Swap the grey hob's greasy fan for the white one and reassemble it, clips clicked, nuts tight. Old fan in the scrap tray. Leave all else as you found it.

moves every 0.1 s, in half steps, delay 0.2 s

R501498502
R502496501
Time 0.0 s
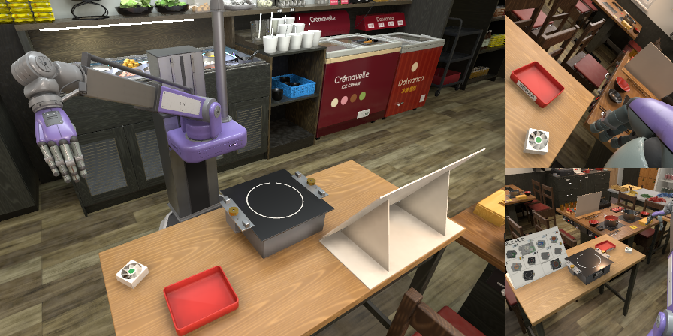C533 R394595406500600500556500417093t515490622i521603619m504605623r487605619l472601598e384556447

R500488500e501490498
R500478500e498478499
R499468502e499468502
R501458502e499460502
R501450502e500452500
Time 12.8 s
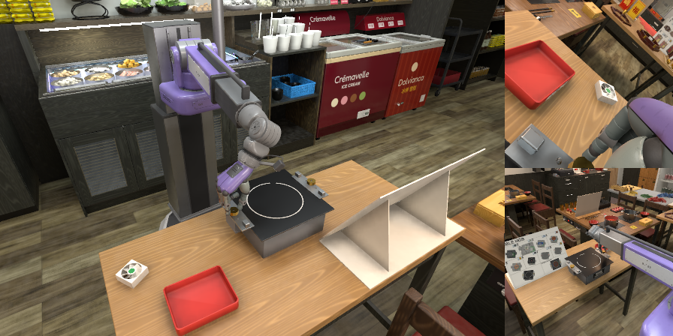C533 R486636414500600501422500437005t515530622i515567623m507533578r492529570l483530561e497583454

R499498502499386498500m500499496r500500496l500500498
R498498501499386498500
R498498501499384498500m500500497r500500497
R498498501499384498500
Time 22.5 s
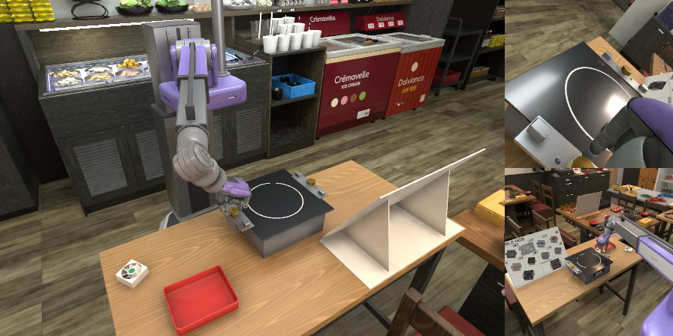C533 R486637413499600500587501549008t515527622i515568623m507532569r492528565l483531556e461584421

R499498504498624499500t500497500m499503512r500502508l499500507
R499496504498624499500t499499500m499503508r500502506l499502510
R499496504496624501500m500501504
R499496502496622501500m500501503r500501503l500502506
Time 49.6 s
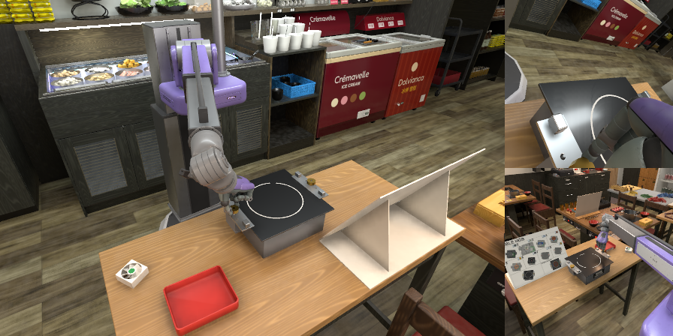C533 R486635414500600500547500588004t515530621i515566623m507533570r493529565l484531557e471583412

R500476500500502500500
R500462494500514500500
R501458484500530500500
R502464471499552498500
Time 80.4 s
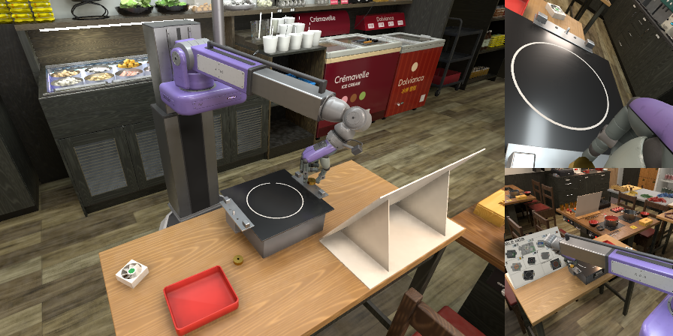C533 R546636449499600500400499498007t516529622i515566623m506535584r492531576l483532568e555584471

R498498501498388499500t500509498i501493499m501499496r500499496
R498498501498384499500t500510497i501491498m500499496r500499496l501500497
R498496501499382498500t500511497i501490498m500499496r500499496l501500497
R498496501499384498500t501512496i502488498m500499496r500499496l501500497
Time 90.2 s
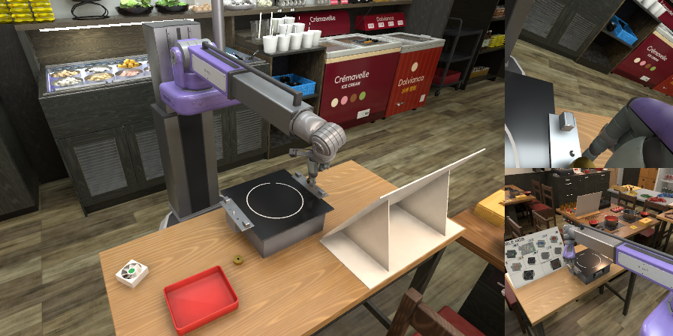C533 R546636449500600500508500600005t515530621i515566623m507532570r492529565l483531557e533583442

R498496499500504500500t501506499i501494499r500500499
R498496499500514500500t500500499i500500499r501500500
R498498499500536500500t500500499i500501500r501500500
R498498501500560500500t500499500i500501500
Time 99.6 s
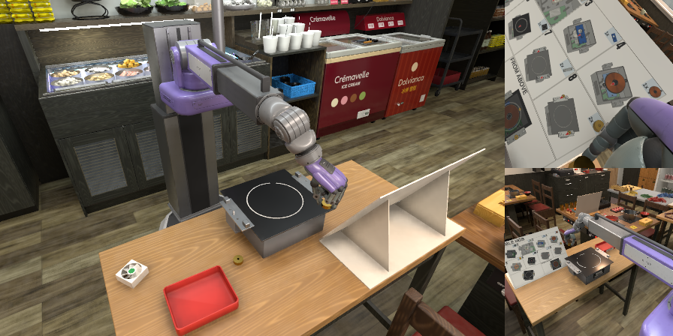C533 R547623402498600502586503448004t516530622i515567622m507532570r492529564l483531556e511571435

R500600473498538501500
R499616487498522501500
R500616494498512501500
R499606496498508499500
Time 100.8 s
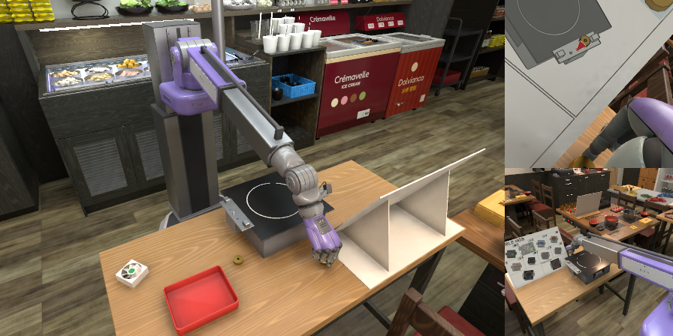C533 R548661391498600501551502414004t516530622i515567622m507532570r492529564l483531556e519605434

Rt500500499i500499500r500500501l501500500
Rt500499500i500501500r499500500l499500500
Rr500500499l499500500
Rt500499500i500501500r500500499l501500500
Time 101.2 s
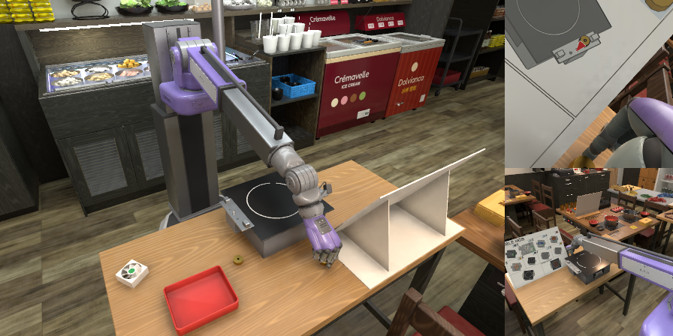C533 R548661391498600501551502414006t516529622i515567623m507532570r492529564l483531556e519605434

Ri500501500l501500500
Rt500497500i500504500
Ri500503500
Rt500497500m500500503r500500503l500500502
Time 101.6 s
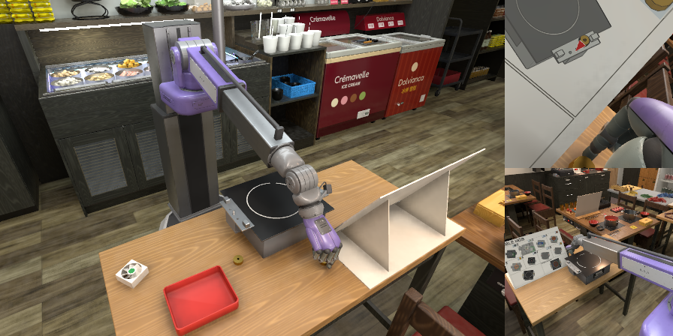C533 R548661391498600501551502414008t515527622i515569623m507532570r492529564l483531556e519605434

Rt500496500i500501500m500501508r500501506l500500508
R498486501m500500509l500500506
R498468501m500502510r499502509l500501509
R495442509l500501505
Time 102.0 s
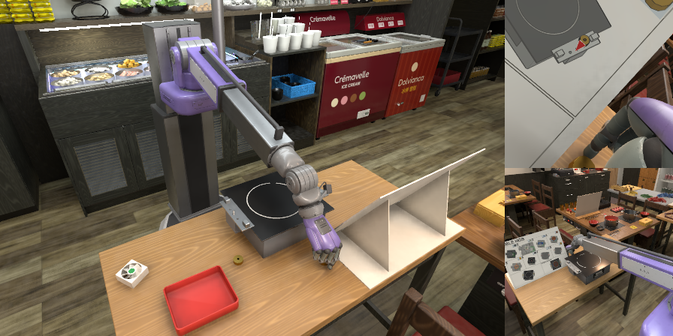C533 R548661391498600501551502414015t515523622i515572623m507533577r492529569l482530561e519604434

R490414520498504499500m499503506r499501506
R483400537497508497500i500501500m499501503r500501503l500501502
R474394553495512496500m500501503l500501504
R467408570493514496500m500501502l500501504
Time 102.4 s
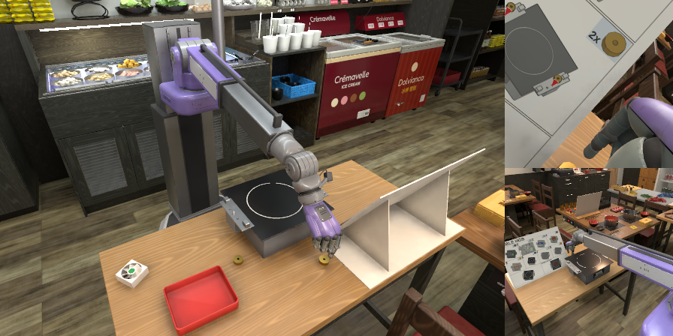C533 R546646394499600500549500413017t515522622i516573623m506535585r491531577l482531567e517592438

R462420583491518495500
R461438585491518495500
R465454577493516496500
R476470555495512496500
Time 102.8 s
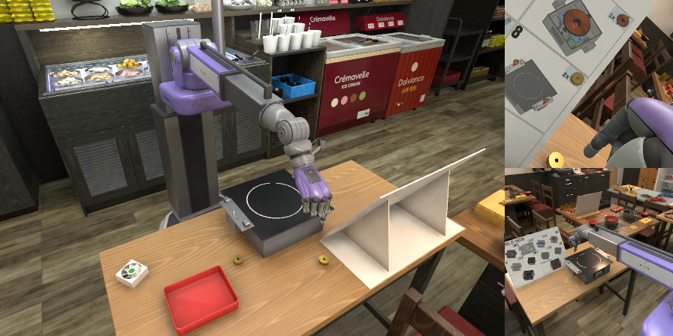C533 R540631408502600494539494408018t515522622i516573623m506536586r491531578l482532570e511580457

R488486528
hold
hold
hold
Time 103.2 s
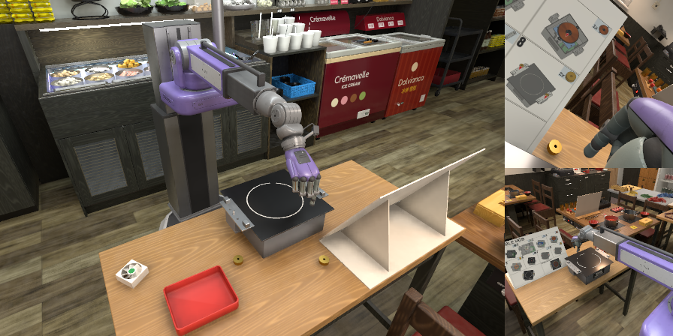C533 R537627415503600491534491406018t515522622i516573623m506536586r491531578l482532570e509578466

R498498501 B499500501
B492498507
B478494517
B462490528
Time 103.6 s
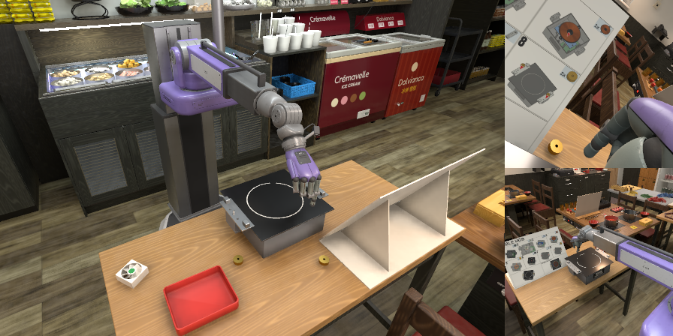C533 R537627416503600492534491407018t515522622i516573623m506536586r491531578l482532570e509578466

B451486537
B447485542
B448485541
B453487537
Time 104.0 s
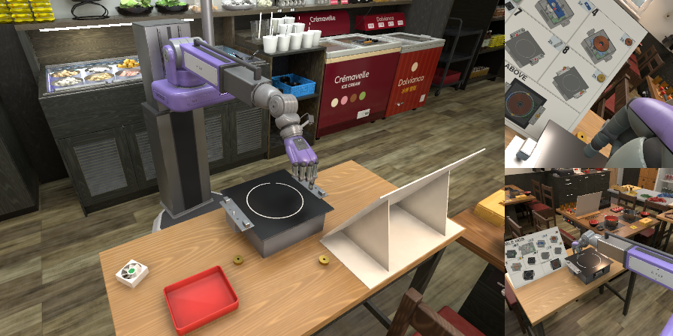C533 R538627437504600492543491410018t515522622i516573623m506536586r491531578l482532570e506577481

B464490529
B479494516
hold
hold
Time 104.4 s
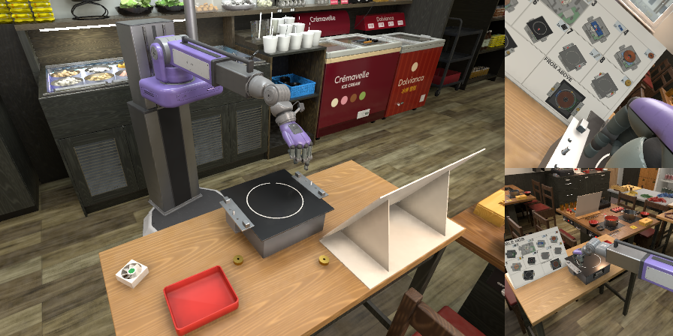C533 R538626460505600492551491415018t515522622i516573623m506536586r491531578l482532570e501578504

hold
hold
hold
R495510504t500502500i500499500
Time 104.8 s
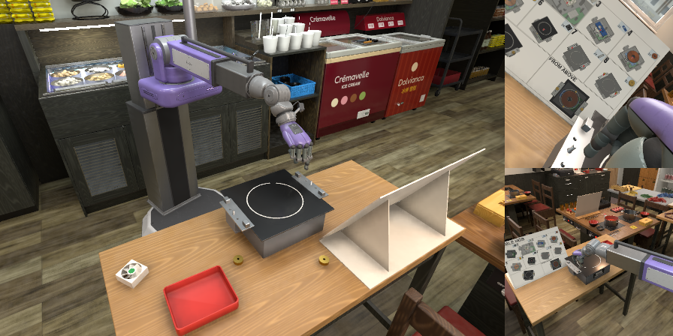C533 R538627460504600492551491415018t515522622i516573623m506536586r491531578l482532570e501578504

R493522505i499500500
R492532507t500507499i500495500m500500498r500499498l501500499
R494534504t500501500i500499500m500500501r500500499l500500501
R496538503t500501500m500500501
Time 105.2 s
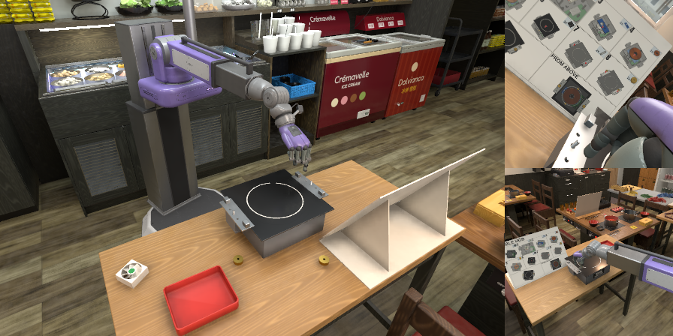C533 R538630460505600492551491415016t515524622i515573623m506536586r491531578l482532570e501580504

R497538501t500498500i500501500r500500501
R497526501
hold
Rr500500499
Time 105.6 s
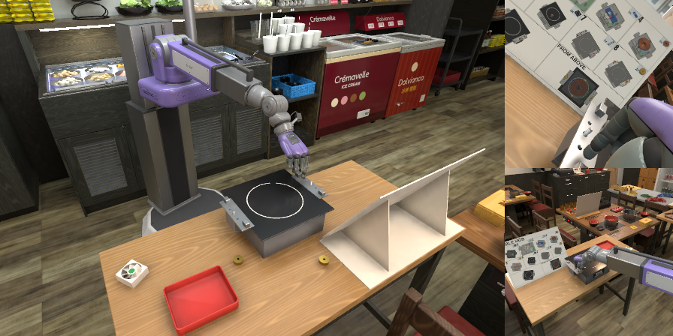C533 R537637461505600493551491415014t515525622i515572623m506536587r491531578l482532570e500586505

Rr500500499
hold
hold
hold
R499498502
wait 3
Rt500503500i500499500
Rt500504500i500498500
hold
Rt500503500i500498500
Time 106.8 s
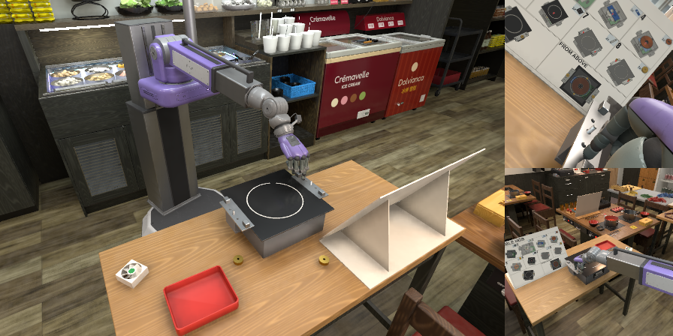C533 R537638461505600492551491415013t515526622i516571623m506536587r491531578l482532571e500587505

Rt500503500i500498500
Rt500503500i500498500
Rt500503500i500497500
Rt500498500
Ri500497500
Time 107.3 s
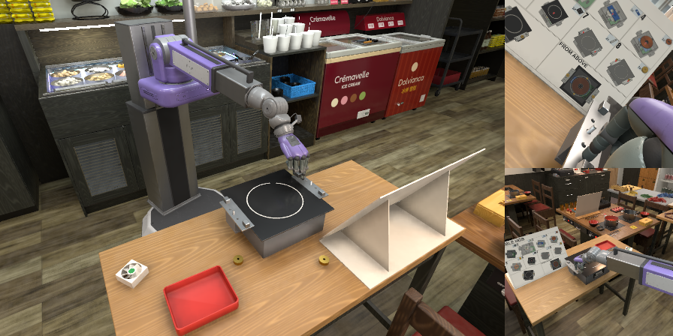C533 R537638461505600492551491415007t515530622i516568623m506536587r491531578l482532571e500587505

Ri500496499
Ri500495499
Ri500498500
Rt500503499i500502500
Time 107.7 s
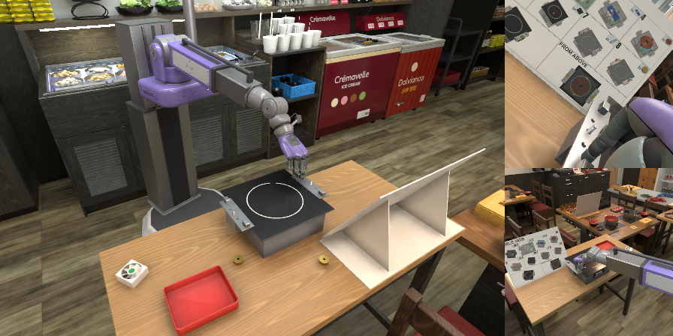C533 R537638461505600492551491415007t515528622i516564623m506536587r491531578l482532571e500587505

Rt501510497i501495499m500499497r500499497l501500498
Rt501518494i502485496m500498496r500499496l502499496
Rt502519494i503483495m500498496r500499496
Rm500498496r500499496l502499496
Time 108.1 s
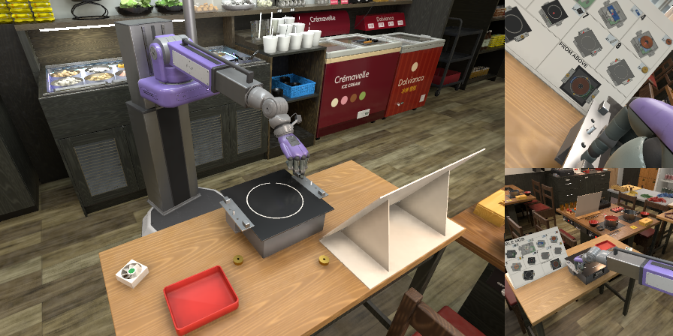C533 R537638461505600492551491415004t516530621i516563622m506536586r491531578l482532570e500587505

Rm500498496r500499496l502500496
Rt501516494m500499496r500499496l501499496
Rm500499496r500499496l501499496
Rm500499496r500499496l501499496
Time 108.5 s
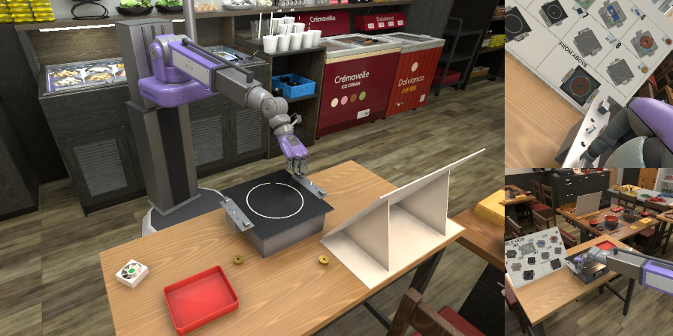C533 R537638461505600492551491415000t516533621i517562622m506533581r492530573l483531564e500587505

Rm501499496r500499496
Rm501499496r500499496
R497496501m500500496r500499496l500501499
R497490501
R497484501
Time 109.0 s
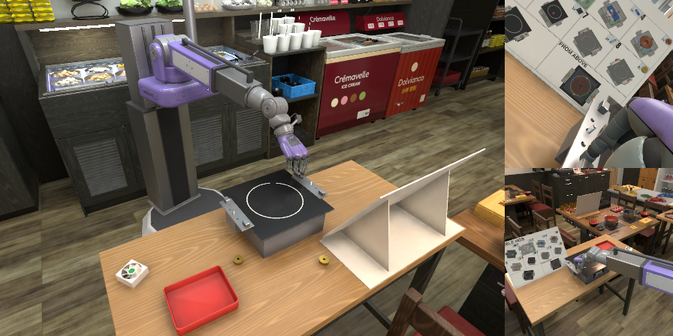C533 R537638461505600492551491415000t516533621i517562622m507532575r492528568l484530559e500587505

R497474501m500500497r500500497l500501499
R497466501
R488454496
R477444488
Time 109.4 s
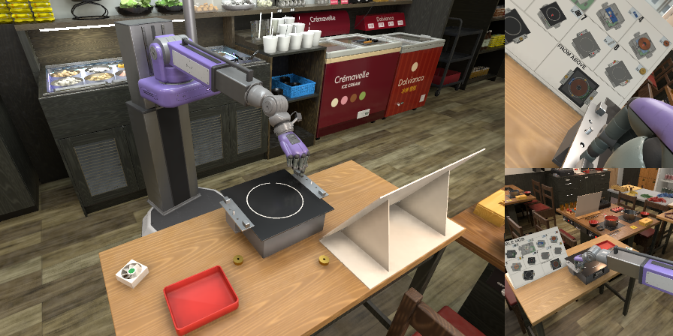C533 R537636461504600493551491415000t516533621i517563622m507532572r492528566l483531557e500585505

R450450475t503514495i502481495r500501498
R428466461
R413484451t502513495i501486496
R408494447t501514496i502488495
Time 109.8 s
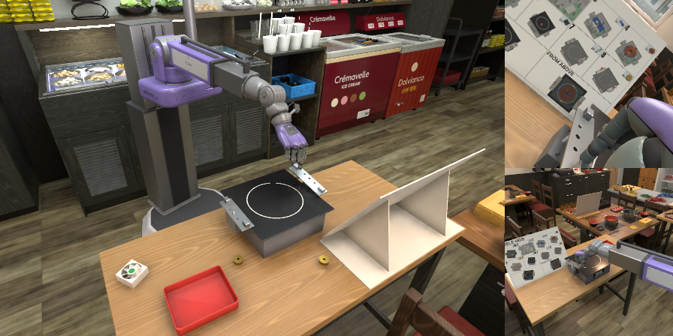C533 R533627459505600493551491415000t515535620i517561622m507532570r492528564l483531556e497578503

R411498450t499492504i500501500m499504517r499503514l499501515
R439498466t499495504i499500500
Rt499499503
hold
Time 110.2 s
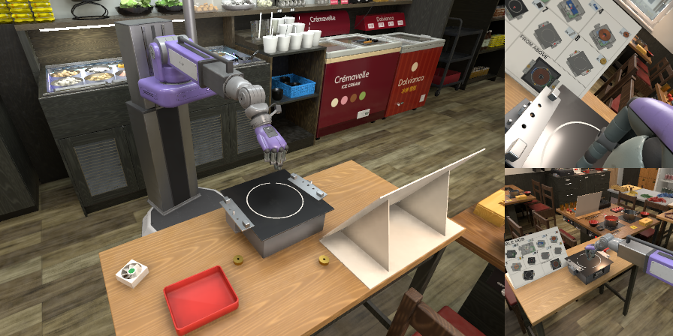C533 R517625449505600493551491415000t516542619i518553620m507532574r492529567l483531559e482576495

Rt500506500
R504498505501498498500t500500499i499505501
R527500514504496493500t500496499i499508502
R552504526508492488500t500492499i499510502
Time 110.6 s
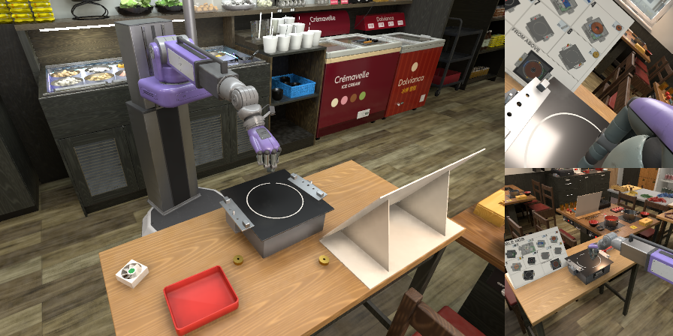C533 R513625447505600492551491415000t515539623i517553620m506536586r491532578l482532570e480576494

R576508536513490484500t500490500i499510502
R581510539514488482500t500489500i499511501
R570516535511490483500t500492500
R546518524508492488500
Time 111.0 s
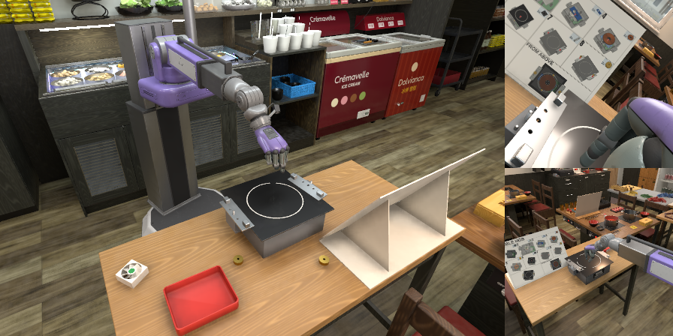C533 R522626451511599497554492417002t515532622i516563622m506536587r491532578l482532570e484577495

R522512514
R507504504502498496500
hold
hold
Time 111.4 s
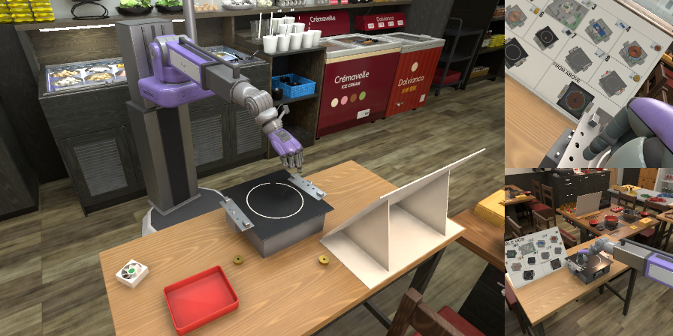C533 R533629457519598504558492419014t515525622i515571623m506536587r491532578l482532570e490580495

R496516500499502497500
R496534500
R497542501
R499534502
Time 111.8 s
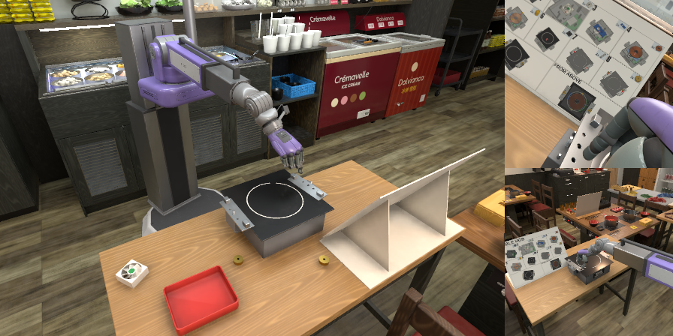C533 R533630457520598504558492419014t515524622i515571623m506536587r491532578l482532570e489582495

R499520502
R497506501
hold
hold
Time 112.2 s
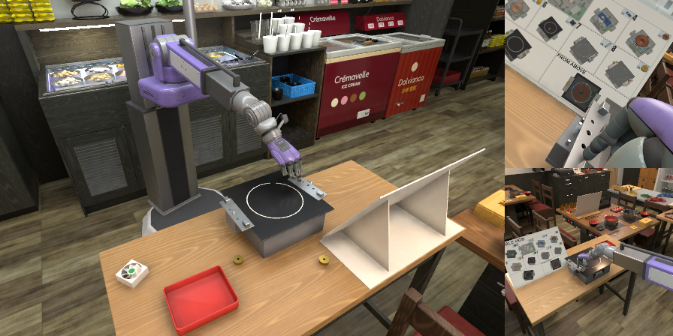C533 R533637457521598504558491419014t515524622i515571623m506536587r491532578l482532570e489588495

hold
Rt500504500i500493499
Rt500505500i501492499
Rt500505500
Rt500504500i500498500
Rt500504500
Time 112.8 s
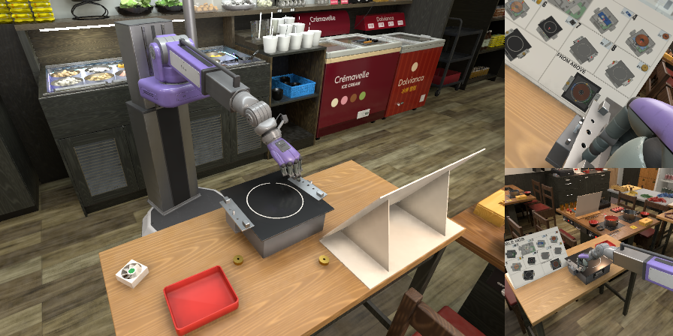C533 R533637457521598504558491419007t515528622i516565622m506536587r491532578l482532570e489588495

Rt500499500
Ri500497500
Rt500504499
Rt501512497i502490498m501499497r500499497l501500498
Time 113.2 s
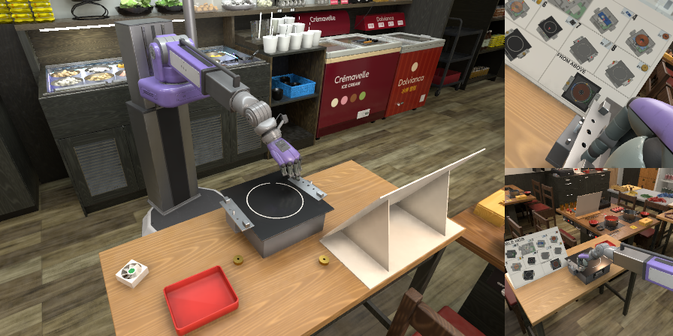C533 R533637457521598504558491419005t515530622i515564623m506536587r491532578l482532570e489588495

Rt502518494i503484496m501498496r500499496l502499496
Rt502519493i503482495m500498496r500499496
Rt502520493i503481494m500498496r500499496l502499496
Rm500498496r500499496l501499496
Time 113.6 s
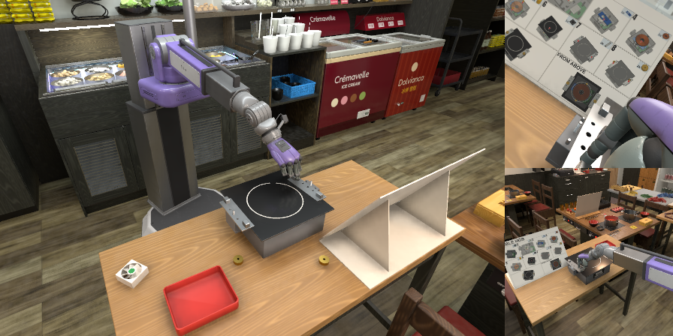C533 R533637457520598504558491419002t515532622i516562622m507535584r491531577l482532568e489588495

Rm500499496r500499496l501499496
Rm500499496r500499496l501499496
Rm500499496r500499496l501500497
R499492502m500499496r500499496
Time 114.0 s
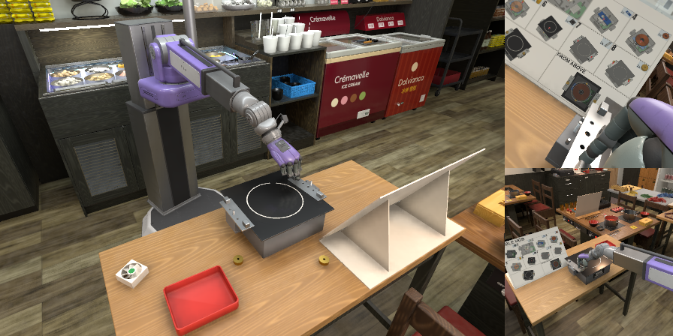C533 R533637457520598504558491419000t516532622i518562622m506533579r492530572l483530562e489588495

R499484502m500499496r500499496l500501498
R499474502
R496464498m500500497r500500496l500501499
R488454494
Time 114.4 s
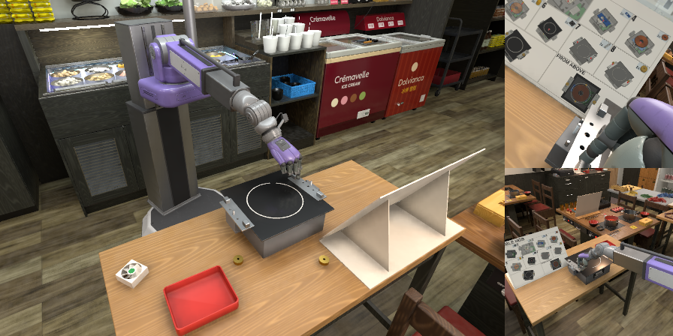C533 R533636457520598504558491419000t516533622i518562622m507531574r492528568l483530559e489587495

R471446485497500501500
R447454473496502503500m500501498r500500497l500500499
R423470461496502503500
R410484452496504503500
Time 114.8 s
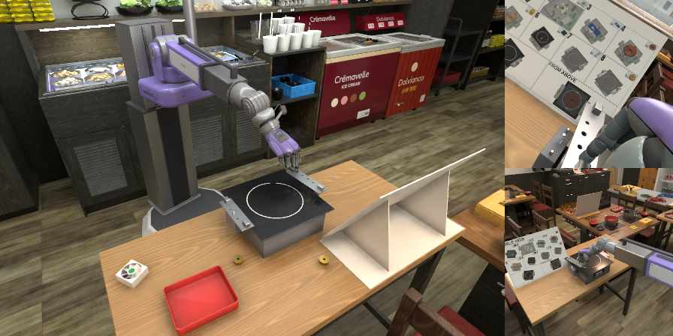C533 R530628455520598503558491419000t515533622i518562622m507532572r492529566l483531557e487580494

R406492450495504504500
R405496449495504506500t504518493
R405496449
R405496449497504505500
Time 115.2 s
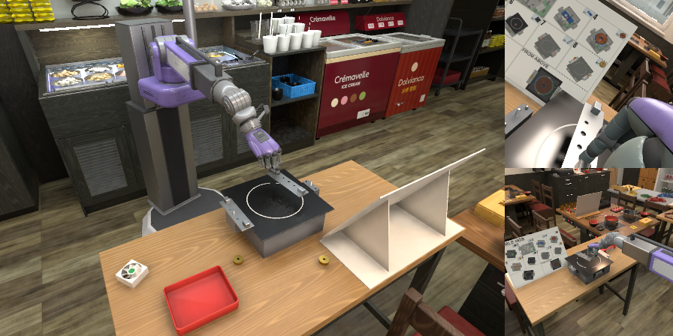C533 R511625444517599500556491418000t515533622i518562622m507532570r492528564l483531556e472577487

R405496449496504507500
R406496450495504506500
R408496451495504506500
R406498450495504504500
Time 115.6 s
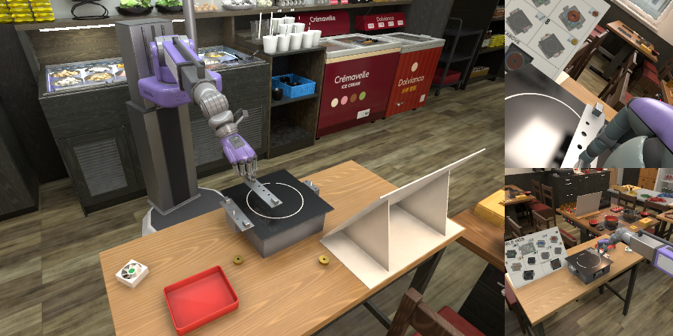C533 R493625434513599498554491417000t516533622i518562622m507532570r492528564l483531556e459576480

R406500450497504505500
R408510451497504505500
R412524453495504506500
R422546458495504506500
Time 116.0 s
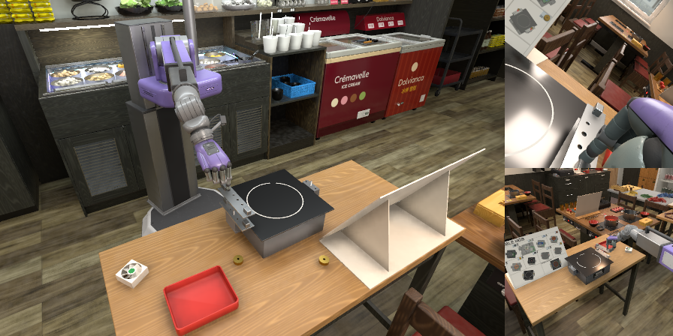C533 R475626424510599496553492415000t516533622i518562622m507532570r492528564l483531556e446577472

R431564463
R444578469498502504500
R452586475496502503500
R463588484496502503500
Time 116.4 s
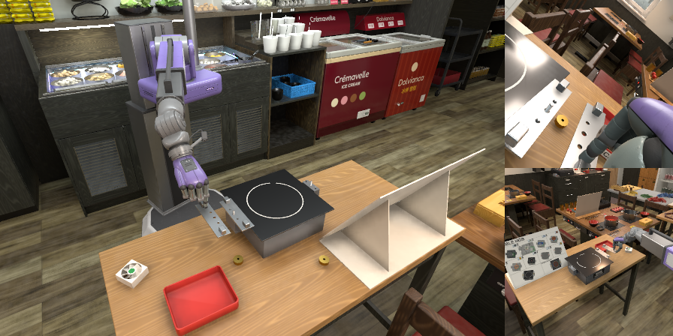C533 R461638416507600494551492415000t516533622i518562622m507532570r492528564l483531556e436587466

R474584489
R487572495
R496558500
R499542502t504518493
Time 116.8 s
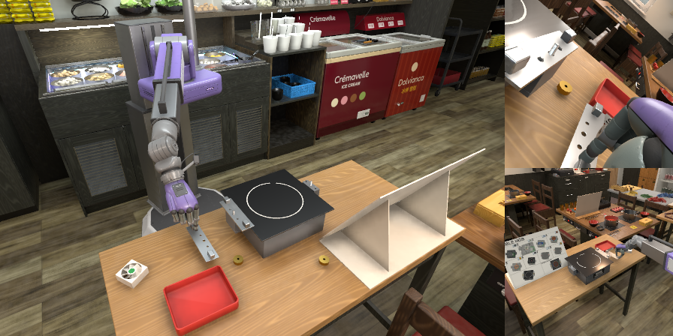C533 R456653414505600493551491414000t516533622i518562622m507532570r492528564l483531556e432598464

R499528502
R499514502
R499504502
hold
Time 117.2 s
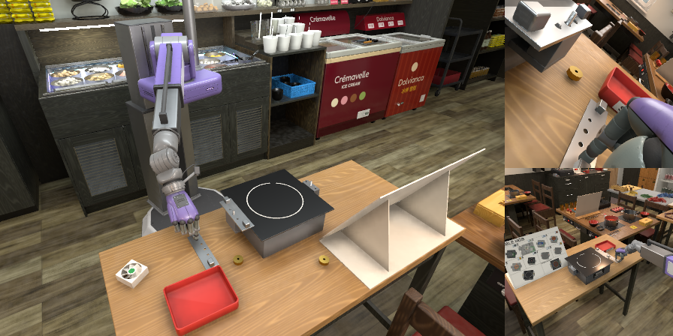C533 R455661413505600493551491414000t517533622i518562622m507532570r492528564l483531556e432606463

hold
R500498500
hold
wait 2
R500498500
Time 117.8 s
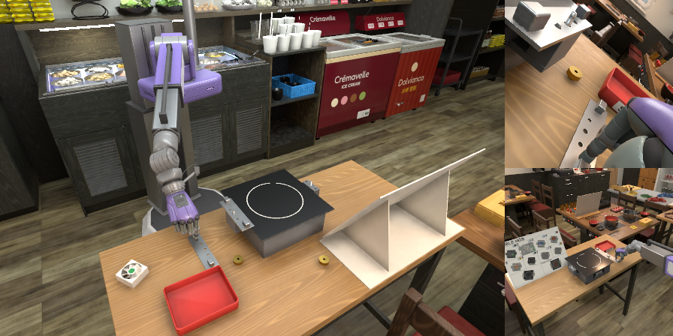C533 R455660413505600493551491414000t517533622i518562622m507532570r492528564l483531556e432606463

hold
hold
R499498502
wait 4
Rt503515495i501484496
Rt501506499i500494499
R500498500t500499500i500501500r500500501
Rr500500501
Rt500500499i500501500r500500499
Rt500500499i500501500r500500499
Rt500498499i500503500
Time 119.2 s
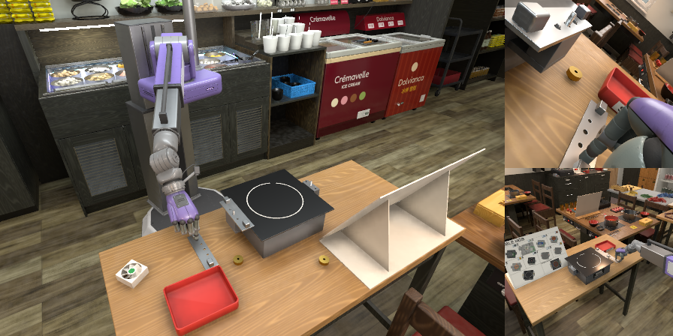C533 R455660413505600493551491414003t517530622i518564623m507532570r492528565l483531556e432606463

Rt500493500i500507500m500500504r500500503l500500502
Rt499493500i499506500m500502510r499501506l500500509
Rt498496500i498504500m500502511l500500506
Rm500503510l500501509
R499484502m500501503r500502505
